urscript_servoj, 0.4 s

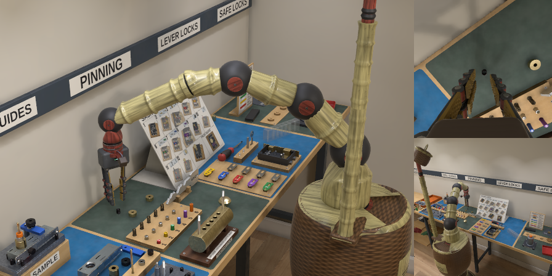R joints -26 43 18 55 0 64 56, 717 341 69, 0 0 -100, -49 -87 0, 31. Torso joints 177. Base. Camera -401 1773 1137, 43 -79 -43, -88 -47 0
servoj([-0.4588, 0.7503, 0.3102, 0.9589, 0.0045, 1.1127, 0.9717])
rq_move(195)
set_torso([0.177])
set_base([0.000, 0.000, 0.0000])

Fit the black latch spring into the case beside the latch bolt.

servoj([-0.4586, 0.7588, 0.3403, 0.9788, 0.0044, 1.0470, 0.9712])
set_base([0.000, 0.000, -0.0001])
